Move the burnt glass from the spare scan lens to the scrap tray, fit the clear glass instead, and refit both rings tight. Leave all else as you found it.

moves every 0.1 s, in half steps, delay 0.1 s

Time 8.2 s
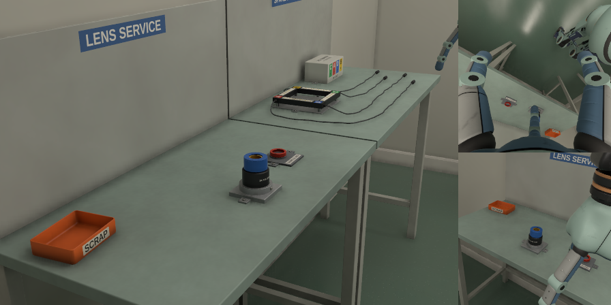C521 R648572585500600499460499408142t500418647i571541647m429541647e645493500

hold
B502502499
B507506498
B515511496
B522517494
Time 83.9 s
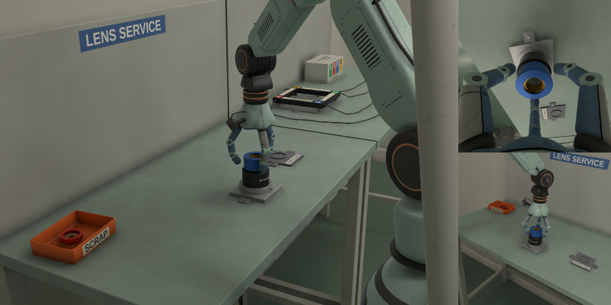C521 R515626567500600500447500585071t500456647i538522646m462522646e550510507

R500500500500398500500
R500500500502394500500
R500498500502396500500
R500498500500396498500
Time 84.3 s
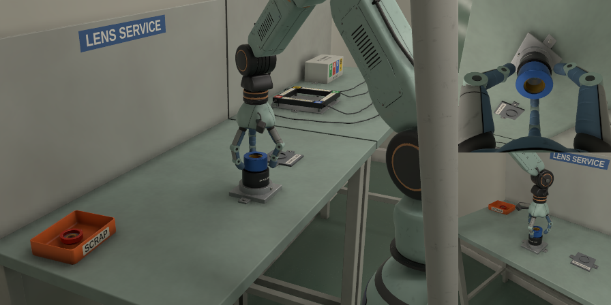C521 R515626567500600500405500532071t500456647i538522646m462522646e550510507

R500500500500398498500
R500502500500396498500
R500500500500394500500
R500500500500396500500
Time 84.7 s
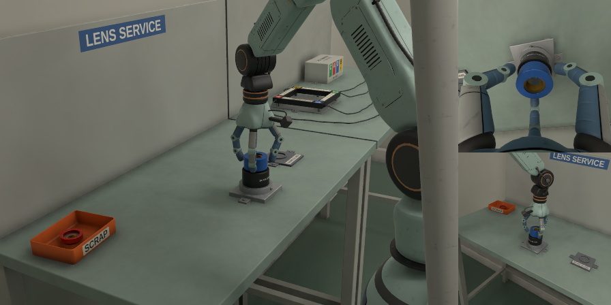C521 R515626567500600500415500447071t500456647i538522646m462522646e550510507

R500500500502396500500
R500500500502396500500
R500498500502400498500
R500500500500416498500
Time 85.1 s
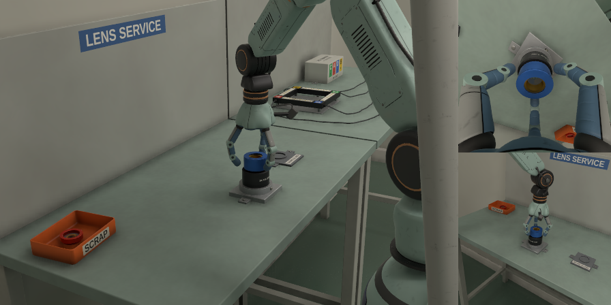C521 R515626567500600500469500405071t500456647i538522646m462522646e550510507

R500500500500436500500
R500500500500466500500
hold
R500500500500498500500
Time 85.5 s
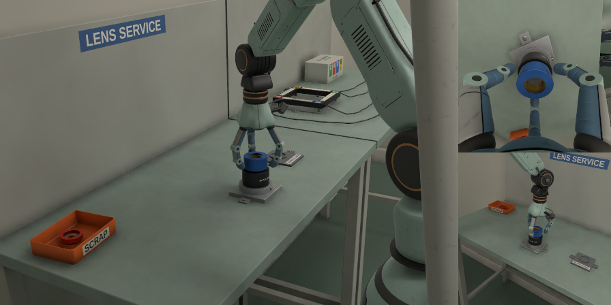C521 R515626567500600500516500401071t500456647i538522646m462522646e550510507

hold
hold
R500500500500502500500t500506500i495497500m505497500
R500500500500504500500t500512500i490494500m510494500
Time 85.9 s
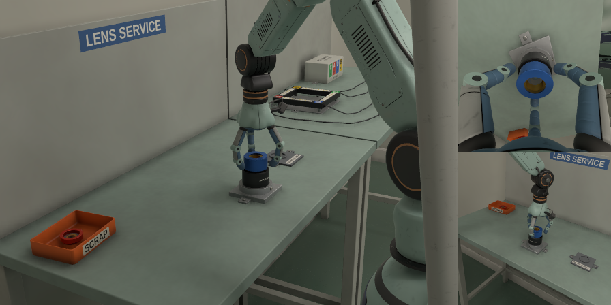C521 R515626567500600500517500401071t500456647i538522646m462522646e550510507

Rt500502500i499499500m501499500
Rt500510498i487493497m512493497
Rt500521493i473485489m526485489
R500500500500504500500t500533485i461478477m539477477
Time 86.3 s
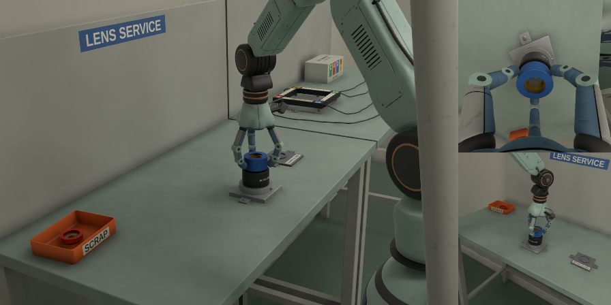C521 R515626567500600500515500401054t500465646i531517646m469517646e550510507

R500500500500524500500t500532485i461478476m539478476
R500500500500548500500t500530486i463479478m537479478
R500498500500574500500t500528488i465480480m535480480
R500498500500594502500t500526489i466481482m534480482
